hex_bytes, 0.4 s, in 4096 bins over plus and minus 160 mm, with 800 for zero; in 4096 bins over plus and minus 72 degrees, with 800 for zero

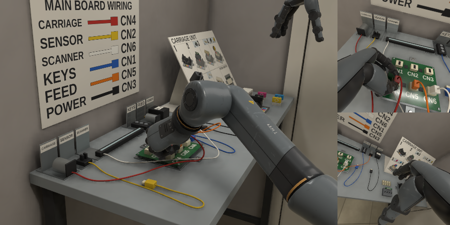R 326 69 876, 0 100 0, -65 0 76, 96, tips 17 -13 122, 29 106 124, 6 107 125, -18 107 121. L 9 336 757, 20 75 63, 97 -26 0, 0, tips 11 -35 123, 25 -59 124, 6 -45 64, -14 -43 56. Base. Camera 378, 1 31 95, 100 -3 0

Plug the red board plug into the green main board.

8008008008008008000008008008008008008008008008008008008008198157C57FA7F57F5FFF80D7F57FD800800800800800800800800800800800800
